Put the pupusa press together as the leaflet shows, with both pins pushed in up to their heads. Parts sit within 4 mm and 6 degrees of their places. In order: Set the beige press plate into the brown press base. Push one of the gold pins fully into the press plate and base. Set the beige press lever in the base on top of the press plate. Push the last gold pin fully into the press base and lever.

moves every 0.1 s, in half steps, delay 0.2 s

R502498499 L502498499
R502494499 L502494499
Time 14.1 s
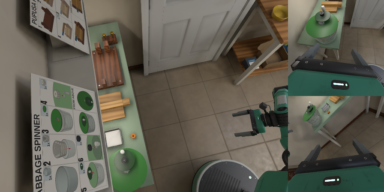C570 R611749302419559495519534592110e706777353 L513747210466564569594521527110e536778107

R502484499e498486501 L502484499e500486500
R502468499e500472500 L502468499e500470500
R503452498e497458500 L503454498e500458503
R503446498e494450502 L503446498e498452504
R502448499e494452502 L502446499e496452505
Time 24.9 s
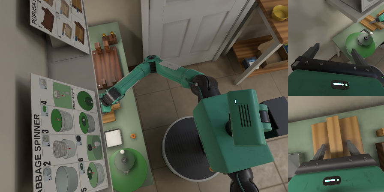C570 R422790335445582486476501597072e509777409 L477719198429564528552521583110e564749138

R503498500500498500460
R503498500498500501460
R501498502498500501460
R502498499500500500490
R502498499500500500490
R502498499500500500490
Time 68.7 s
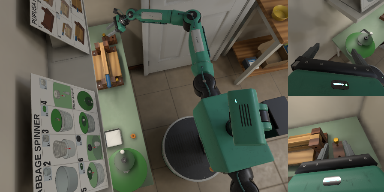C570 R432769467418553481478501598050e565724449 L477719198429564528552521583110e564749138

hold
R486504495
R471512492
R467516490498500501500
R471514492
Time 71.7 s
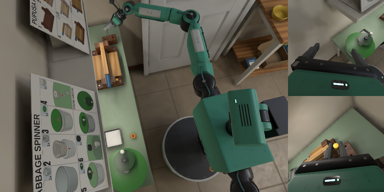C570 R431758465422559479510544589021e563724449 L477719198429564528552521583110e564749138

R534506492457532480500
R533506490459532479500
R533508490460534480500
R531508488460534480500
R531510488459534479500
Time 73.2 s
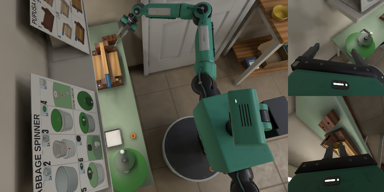C570 R454767458438573472578554469021e576710448 L477719198429564528552521583110e564749138

R523512487469540476500e502484496
R522512486469540476500
R517512487467540477500
R515512486469540476500
R510510487469542476500
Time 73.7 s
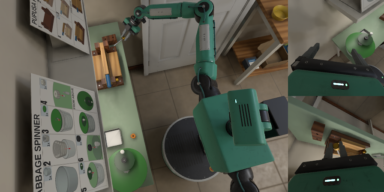C570 R460772455445578470566518427021e577705446 L477719198429564528552521583110e563749138

R505508486472540476500
R500506487473538478500
R494504489478532481500
R491502492483526485500
R488500494490516490500
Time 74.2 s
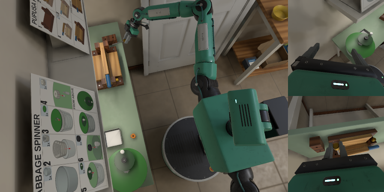C570 R462775451451581467534483408021e573700445 L477719198429564528552521583110e563749138

R488498494
R491496495498502501500
R496496498
hold
R502496499
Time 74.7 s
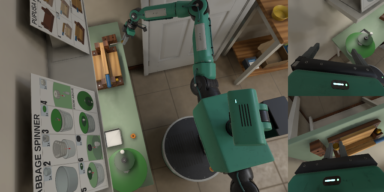C570 R458776450453582466520473406021e569700445 L477719198429564528552521583110e563749138

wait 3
R502496499
R499496498
R496496498
R493496498
R492496496
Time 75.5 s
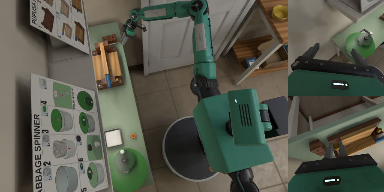C570 R457776450453581466520473406021e569700445 L477719198429564528552521583110e564749138

R492498496
R492498496
R490496497
R490496497
R492496496
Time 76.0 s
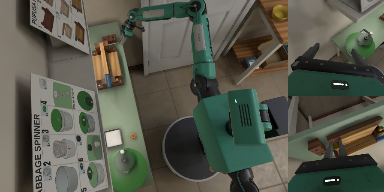C570 R455776449453581466520473406021e567701445 L477719198429564528552521583110e563749138

R491496495
R491496495
R491496495e492516503
R492496496
R490496497
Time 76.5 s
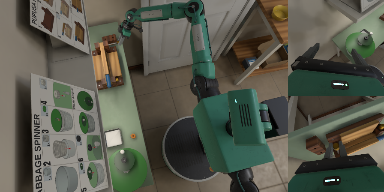C570 R452776449453581466520473406021e564703446 L477719198429564528552521583110e564749138

R490496497
R491496495
R492498496
R492498496
R492496496
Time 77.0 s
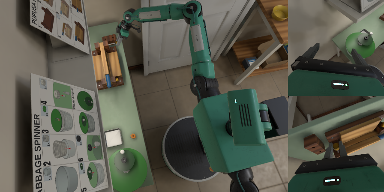C570 R448776448453581466520473406021e562706446 L477719198429564528552521583110e563749138

R492496496
R490496497
R490496497
R492496496
R492496496
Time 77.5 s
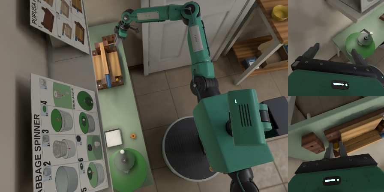C570 R445776447453581466520473406021e560708446 L477719198429564528552521583110e563749138

R491496495
R489496496
R489496496
R492496496
R492496496
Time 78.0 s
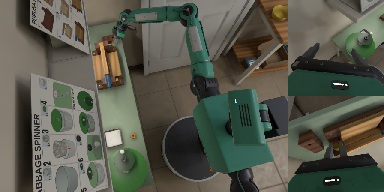C570 R442776447453581466520473406021e558710446 L477719198429564528552521583110e563749138

R492496496
R491496495
R492496496
R490496497
R490496497
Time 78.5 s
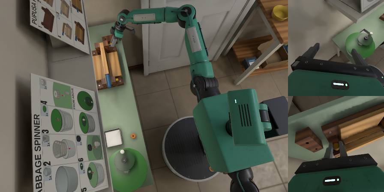C570 R439776446453581466521473406021e555713446 L477719198429564528552521583110e563749138

R491496495
R492496496
R495496496
R495496496
hold
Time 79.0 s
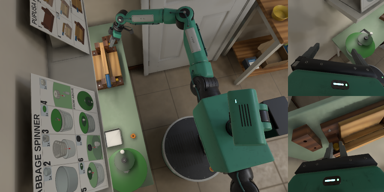C570 R437776445453582466521473406021e553716447 L477719198429564528552521583110e563749138

hold
R499496498
R502496499500500500514
hold
hold
hold
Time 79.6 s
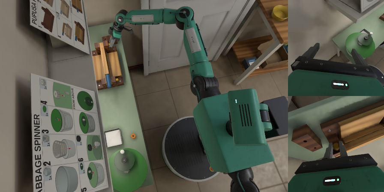C570 R437776445453582466521473406031e553716446 L477719198429564528552521583110e563749138

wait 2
R504496499
R515488503
R527478509
R539466515
R549460518
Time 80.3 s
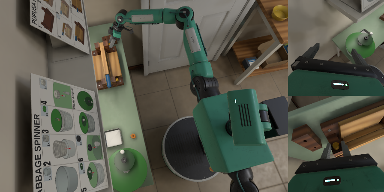C570 R437775446454582466521473406035e554715446 L477719198429564528552521583110e563749138

R561454516
R567452514
R561454511
R550462507
R538472504
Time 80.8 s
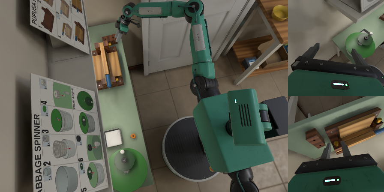C570 R451765450453582466520473406035e565701445 L477719198429564528552521583110e563749138

R526482505e522492499
R514490502
hold
R503498498
hold
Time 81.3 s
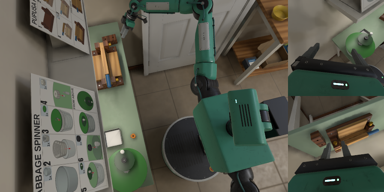C570 R459759452453582466521473406035e573696444 L477719198429564528552521583110e564749138

hold
hold
hold
R502496499
hold
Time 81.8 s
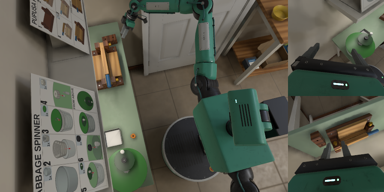C570 R459759452453582466521473406035e573696444 L477719198429564528552521583110e564749138

R503496498
hold
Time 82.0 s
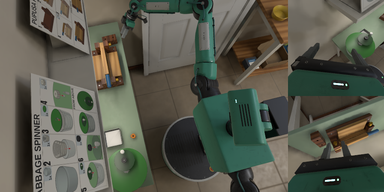C570 R459759452453582466521473406035e573696444 L477719198429564528552521583110e564749138

hold
hold
hold
hold
hold
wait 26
done
